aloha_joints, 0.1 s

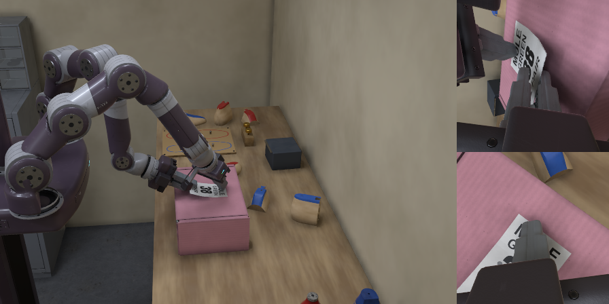R joints -15 44 4 102 -91 -17 64, 549 11 136, 38 41 -83, 73 -68 0, 0. L joints -43 24 42 110 46 -58 -93, 455 5 140, 87 2 -50, -50 -1 -87, 10. Torso joints 718. Base. Camera 421 -1293 949, 10 88 -47, 99 -11 0
[-0.752, 0.418, 0.732, 1.928, 0.802, -1.005, -1.626, 0.11, -0.265, 0.765, 0.065, 1.781, -1.596, -0.298, 1.118, 0.00, 0.718, 0.000, 0.000, 0.000]

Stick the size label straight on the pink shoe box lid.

[-0.759, 0.413, 0.737, 1.937, 0.805, -1.011, -1.619, 0.11, -0.266, 0.780, 0.066, 1.772, -1.598, -0.296, 1.122, 0.00, 0.717, 0.000, 0.000, 0.000]
